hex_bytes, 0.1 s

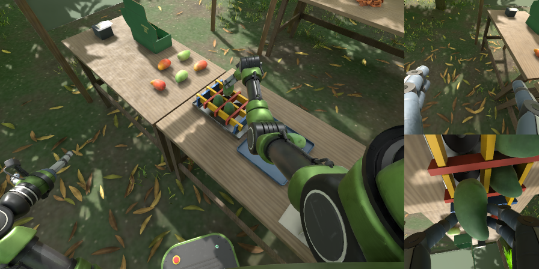R 143 702 779, -43 85 31, -69 -9 -72, 39, tips 0 -28 145, 12 29 146, -12 26 146. L -489 564 246, -48 57 66, 81 0 58, 126, tips 0 75 145, 12 -74 147, -12 -74 147. Base. Head -16 57. Camera 862, 0 84 55, 100 0 0

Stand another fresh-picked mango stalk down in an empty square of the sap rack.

8327FA84380D7EA7FCCEC800800800800800800800800800800800800800800800000800800800800800800800800800800800800800800
